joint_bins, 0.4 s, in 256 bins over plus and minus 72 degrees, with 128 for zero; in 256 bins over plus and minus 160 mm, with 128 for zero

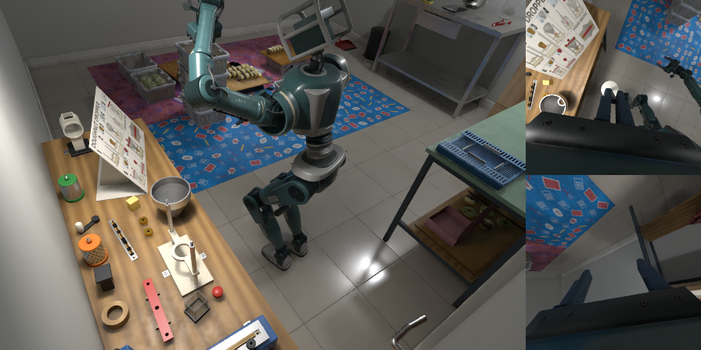R joints 23 38 -46 80 -117 29 155, 542 -187 682, 57 48 -66, -65 76 0, 80. L joints 154 59 -100 103 -57 109 39, 344 279 1278, 33 -7 -94, -19 -98 1, 9. Torso joints 361. Base. Camera -504 1098 1790, 40 -62 -68, -79 -60 8

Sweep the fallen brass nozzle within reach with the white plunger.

128 128 128 128 128 128 128 186 128 128 128 128 128 128 128 1 128 134 75 115
